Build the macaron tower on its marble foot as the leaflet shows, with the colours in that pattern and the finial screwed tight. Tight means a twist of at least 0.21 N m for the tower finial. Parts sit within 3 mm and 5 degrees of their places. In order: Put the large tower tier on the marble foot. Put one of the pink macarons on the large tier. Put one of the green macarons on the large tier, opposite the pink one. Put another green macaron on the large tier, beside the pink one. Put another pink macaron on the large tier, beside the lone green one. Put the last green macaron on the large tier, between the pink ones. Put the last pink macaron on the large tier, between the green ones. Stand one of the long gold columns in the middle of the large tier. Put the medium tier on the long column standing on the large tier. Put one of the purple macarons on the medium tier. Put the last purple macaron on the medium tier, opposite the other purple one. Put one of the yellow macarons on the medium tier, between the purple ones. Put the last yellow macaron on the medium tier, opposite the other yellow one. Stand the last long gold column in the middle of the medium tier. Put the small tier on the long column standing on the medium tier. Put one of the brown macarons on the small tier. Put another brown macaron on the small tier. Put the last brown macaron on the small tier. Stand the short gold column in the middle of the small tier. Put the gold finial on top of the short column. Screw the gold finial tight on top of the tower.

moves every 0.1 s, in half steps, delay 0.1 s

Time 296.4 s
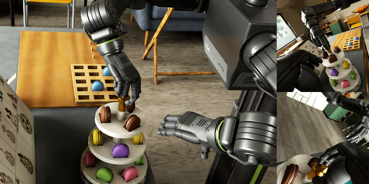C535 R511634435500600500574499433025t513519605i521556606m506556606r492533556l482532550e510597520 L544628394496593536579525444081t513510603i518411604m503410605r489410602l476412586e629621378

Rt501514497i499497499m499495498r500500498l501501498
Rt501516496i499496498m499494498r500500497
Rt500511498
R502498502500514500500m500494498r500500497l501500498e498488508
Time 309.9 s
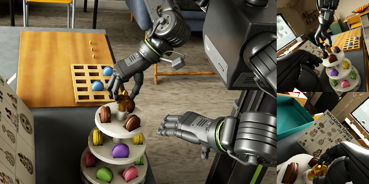C535 R511635435500600500408500460026t511519604i520558606m504557605r491535547l482535543e518574517 L544628394496593536579525444081t513510603i518411604m503410605r489410602l476412586e629621378

R502500504500362500500t500495500i500506500m500505500r500500501l500500501
R500500506498356500500t501497500i500505500m501505500l500499503
R500498504496354500500m501503500r500499505l500498505
R498498502496354500500r500499504l500499503
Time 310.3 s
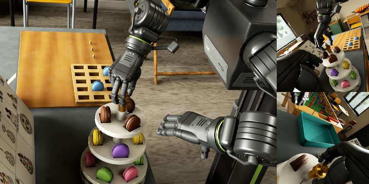C535 R511635435500600502460502409034t512516604i520563606m505563605r491535548l482534544e509586530 L544628394496593536579525444081t513510603i518411604m503410605r489410602l476412586e629621378

R498498502496354500500e491580481
R498498502496354498500r500500502l501500501e507558454
R502498502496364496500e520520433
R504498500496380496500i500499500r500500502e531494424
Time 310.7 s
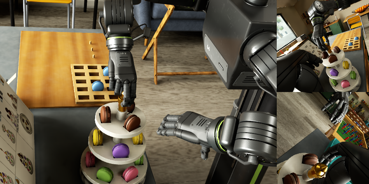C535 R510635435499600502537502407035t512516604i520563606m505563605r492534552l482533547e506598530 L544628394496593536579525444081t513510603i518411604m503410605r489410602l476412586e629621378

R506494500496416498500r500500502l500500501
Rl500500501
Rr500500502l500500501
Rl500500501
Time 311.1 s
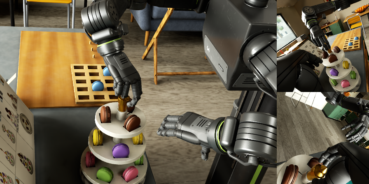C535 R511635435501600500574500433034t512516604i520562606m505563605r492534554l482533548e510598520 L544628394496593536579525444081t513510603i518411604m503410605r489410602l476412586e629621378

Rl500500501
hold
Rt500505500i500494500m500495500l501500501
hold
